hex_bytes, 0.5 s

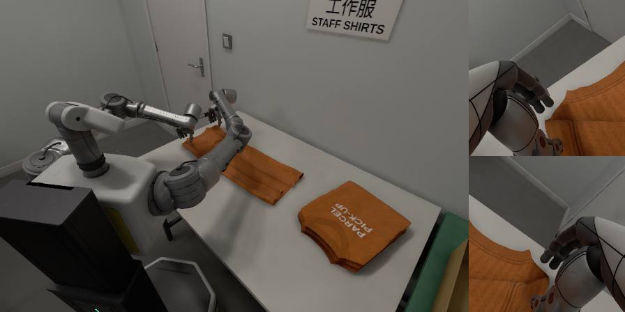R -129 722 1225, -1 100 1, -70 -2 71, 46, tips 13 19 134, 25 82 135, 6 82 135, -12 83 132. L -276 725 1071, -1 100 1, 70 2 -71, 46, tips 14 -20 134, 25 -82 136, 6 -82 135, -11 -83 131. Base. Camera 792, -1 63 78, 100 2 0

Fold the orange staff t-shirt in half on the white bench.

81D79D9398008008008C680080080080080080080080080080080080080281F9398008008008D1800800800800800800800800800800800800800800800
